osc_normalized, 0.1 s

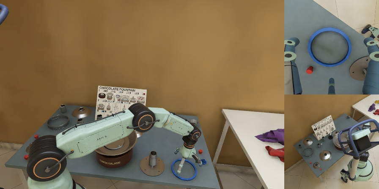R 318 -580 58, 0 0 -100, 0 100 0, 142, tips 0 -93 140, 81 47 140, -80 47 140. Base. Camera -441 -356 913, 88 6 -47, 9 -100 4

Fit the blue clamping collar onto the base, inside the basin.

[0.002, -0.001, -0.004, 0.000, 0.000, 0.000, -1.00, 0.000, 0.000, 0.000, 0.000, 0.000, 0.000, 0.000, 0.000, 0.000, 0.000, 0.000, 0.000]
